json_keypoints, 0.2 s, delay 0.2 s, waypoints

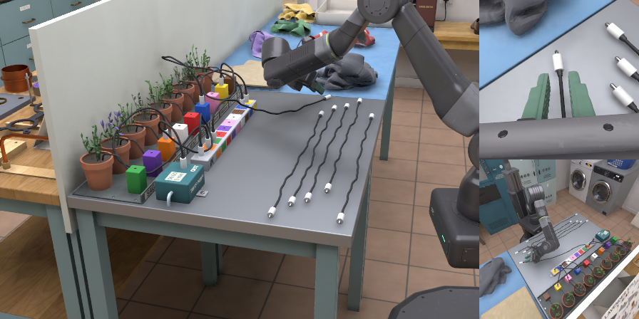R 469 -430 48, -55 -53 -64, -70 72 0, 20. Base. Camera 535 1300 640, 9 -90 -43, -100 -9 -3
{"arm": {"points": [535.3, -365.8, 125.0, 483.2, -444.1, 47.9, 455.1, -415.2, 48.0]}, "base": [0.0, 0.0, 0.000]}

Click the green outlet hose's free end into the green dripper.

{"arm": {"points": [517.1, -387.6, 105.1, 465.0, -465.8, 27.9, 436.9, -436.9, 28.0]}, "base": [0.2, 0.4, 0.000]}
